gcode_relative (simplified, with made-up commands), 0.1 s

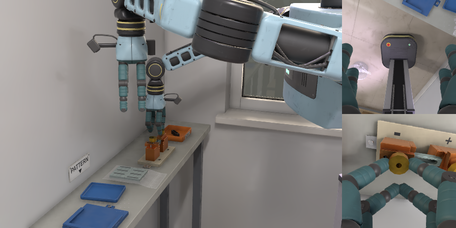R 410 -549 87, 0 0 -100, 24 97 0, 19, tips 19 -17 130, 19 18 130, -19 6 127, -19 -5 127. L 485 1 359, 0 0 -100, 0 -100 0, 112, tips 19 66 131, 19 -66 131, -19 -66 131, -19 66 131. Base. Camera 478 938 618, -8 -95 -30, -100 8 1

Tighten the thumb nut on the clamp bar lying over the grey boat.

T1 G91 G1 X-3.4 Y-2.7 Z0.0 A0.0 B0.1 C-12.6 S3.5
